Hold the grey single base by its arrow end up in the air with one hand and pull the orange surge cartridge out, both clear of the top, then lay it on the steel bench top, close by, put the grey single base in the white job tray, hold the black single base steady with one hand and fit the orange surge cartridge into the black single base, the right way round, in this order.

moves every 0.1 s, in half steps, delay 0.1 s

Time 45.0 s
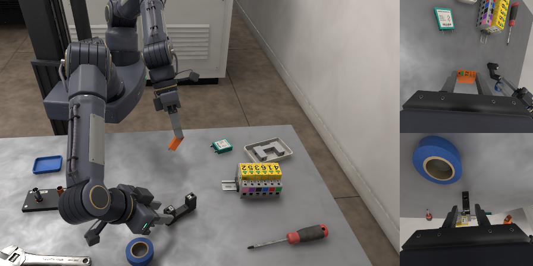C539 R486658365555571545436501577040e442583409 L491646423529584454510449414044e461571524

R513538515 L492486488507524477500
R507522508500500500460 L494486487508524474500
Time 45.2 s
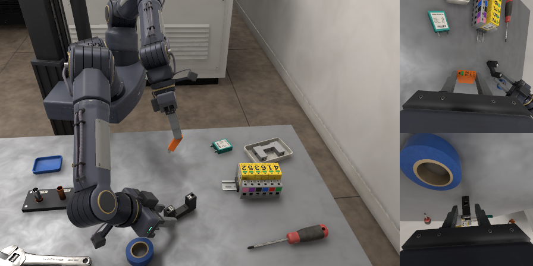C539 R488663367554571545436500577040e443585409 L491645421532583453498451413044e459571523

R502508506 L494486487508522474500
R499502503 L494488487506522475500
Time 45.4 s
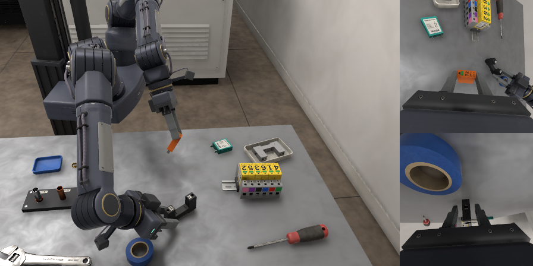C539 R489664367554571545436500577040e443586409 L490644420534581453490454412044e458571522

L494488487507524477500
L492488488509524476500
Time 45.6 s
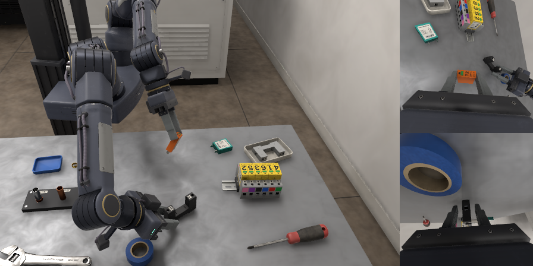C539 R489664367554571545436500577028e443586409 L490642418538579452476458412044e456571521

L491486486509524476500
L491488486508524474500
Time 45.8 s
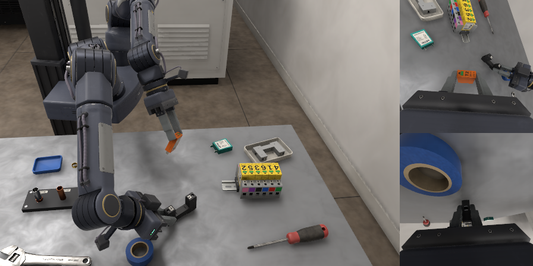C539 R489664367554571545436500577018e443586409 L489641417540578451468462413044e455571520

L494488487506524475500
L492488488507524477500
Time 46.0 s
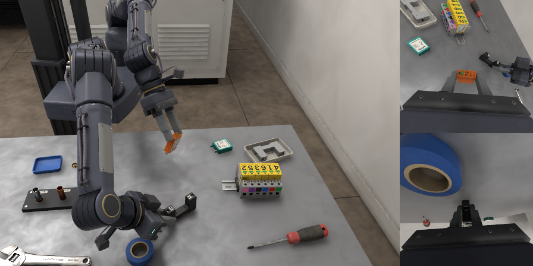C539 R489664367554571545436500577017e443586409 L489640415543575450457468415044e454572519

R498490507 L494486487507524477500
R496484514 L493486485509522476500
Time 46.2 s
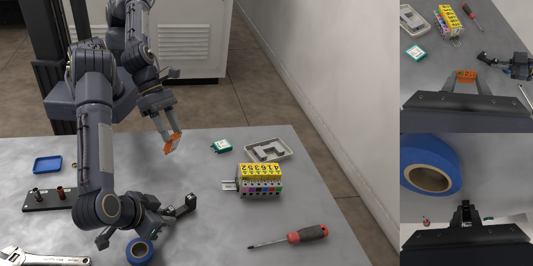C539 R489664367554571545436500577017e443586409 L488639414544573448448474419044e452571519

R493482536 L491486486508522474500
R489484563 L489486487507524477500
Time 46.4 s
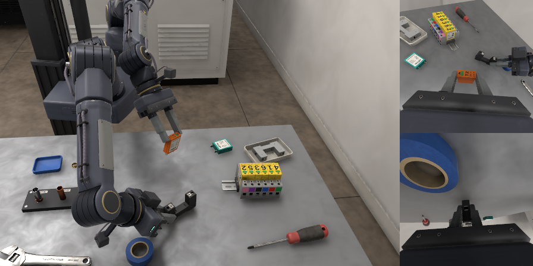C539 R488663368554571545436500577017e443584410 L488638412546571447439482423044e451572518

R486488585 L492486488507524477500
R482492599e499430542 L494486487507522477500
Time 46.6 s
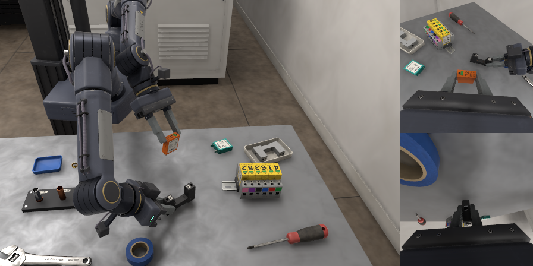C539 R487661378554571545436500577017e443574415 L487637410548568444430491429044e450572517

R482496599 L492490490504518482500
R483500594 L495492491504512486500
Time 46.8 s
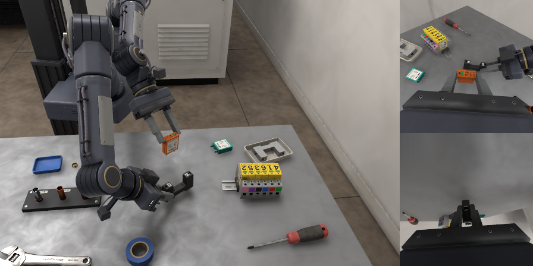C539 R486661386554571545436500577017e443570417 L486636409549566443426497433044e449572517

R487504570 L503502491502506493500
R492510545 L510512486
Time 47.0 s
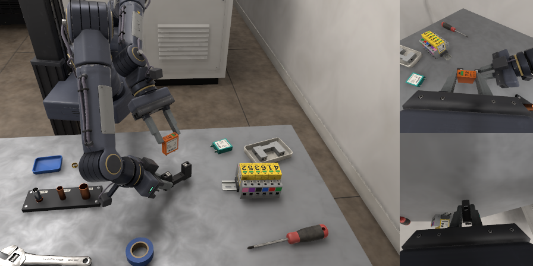C539 R485662395554571545436500577017e442564421 L486635408549564442423500436044e449572517

R496512520 L519526481
R497510509 L518534479
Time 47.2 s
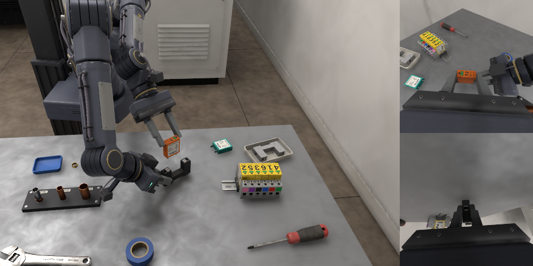C539 R484663398554571545436500577017e442562423 L488637406549564442423501436044e449574515

L511532488
L503522497
